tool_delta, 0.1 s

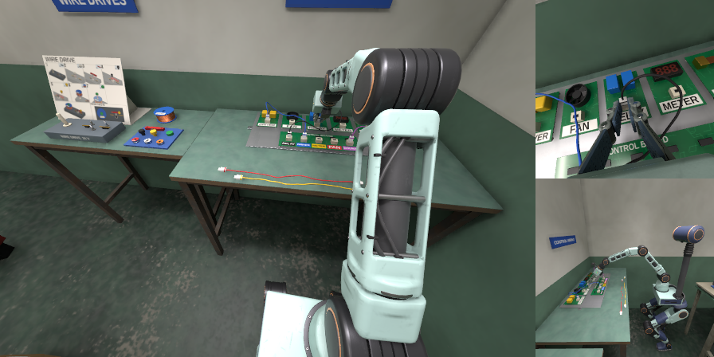R 235 406 763, 9 76 64, 99 -1 -13, 15. Base. Camera 1287, 0 73 69, 100 0 0

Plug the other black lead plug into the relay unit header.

R496500505500500500493
